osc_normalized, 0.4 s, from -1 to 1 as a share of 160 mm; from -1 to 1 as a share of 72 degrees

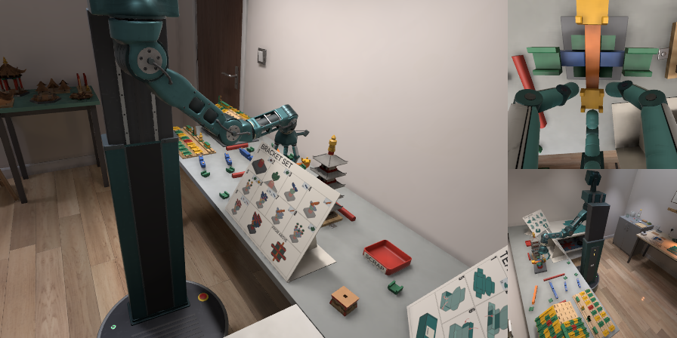R -77 559 132, -2 5 -100, 82 -57 -5, 41, tips 0 -29 152, 25 15 153, -25 14 152. Base. Camera 976 -136 729, -79 41 -45, 44 90 5

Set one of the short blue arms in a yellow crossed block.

[0.006, 0.000, 0.055, 0.000, 0.000, 0.000, 0.34, 0.000, -0.028, 0.000, 0.022, 0.006, -0.001, -0.022, 0.017, 0.000, 0.000, 0.000, 0.000]
